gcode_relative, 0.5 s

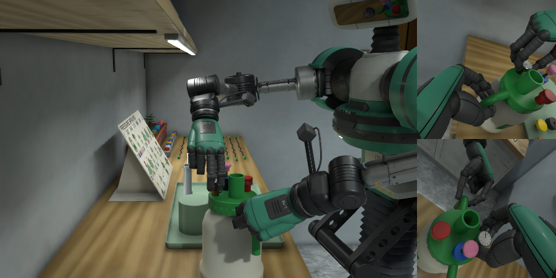R 475 102 220, -1 -1 -100, 10 99 -2, 23, tips 23 27 124, 24 67 125, 5 63 124, -10 43 56, -22 42 51. L 413 195 179, -7 -81 -58, -98 -4 17, 15, tips 14 -32 124, 24 -61 125, 5 -62 125, -10 -43 56, -22 -41 51. Base. Camera 622 859 474, -17 -96 -20, -98 17 1

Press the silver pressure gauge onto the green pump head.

T1 G91 G1 X2.1 Y-7.4 Z26.0 A0.0 B0.0 C0.0 S44.6
T1 M100 (thumb) -5.8 -10.7 0.6
T1 M100 (index) -0.7 9.8 0.2
T1 M100 (middle) 0.9 14.5 1.4
T1 M100 (ring) 0.1 -2.6 6.4
T1 M100 (little) -0.7 -0.4 3.6
T2 G91 G1 X0.0 Y0.0 Z0.0 A0.0 B0.0 C0.0 S20.4
T2 M100 (thumb) 0.0 3.8 0.5
T2 M100 (index) -0.1 -4.0 0.2
T2 M100 (middle) -0.8 -4.0 0.5
T2 M100 (ring) 0.1 1.2 2.4
